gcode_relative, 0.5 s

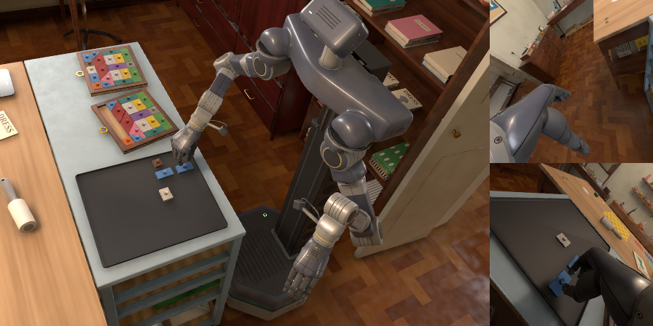R 398 -166 54, 0 0 -100, 95 31 0, 10, tips 15 29 125, 15 65 126, 6 43 74, -10 40 66, -21 39 60. L 309 420 170, 0 0 -100, -87 -50 0, 96, tips 15 12 123, 21 -106 124, 4 -106 125, -13 -107 122, -28 -104 102. Base. Camera 848 786 1296, -39 -52 -75, -88 46 14

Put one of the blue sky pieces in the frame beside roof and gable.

T1 G91 G1 X0.2 Y0.4 Z-5.3 A0.0 B0.0 C0.1 S9.8
